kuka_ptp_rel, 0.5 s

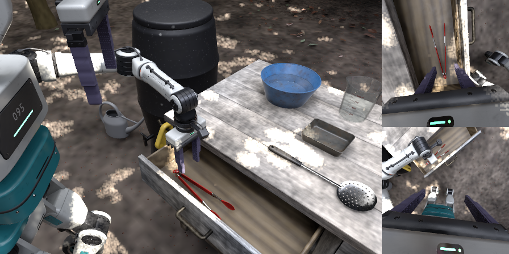R joints 151 4 -112 63 151 -106 56, 372 -16 1252, 0 0 -100, 0 -100 0, 128. L joints 83 23 -85 77 81 -89 9, 542 116 846, 3 1 -100, -71 -71 -3, 58. Torso joints 317. Camera 558 -523 1552, -1 76 -65, 100 0 -1

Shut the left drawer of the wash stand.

R: PTP_REL {A1 -0.02, A2 0.07, A3 -0.01, A4 -0.06, A5 -0.02, A6 -0.07, A7 -0.08}
L: PTP_REL {A1 1.43, A2 -6.15, A3 -5.10, A4 21.86, A5 -7.60, A6 -6.97, A7 27.70}
L: GRIP(0.3)
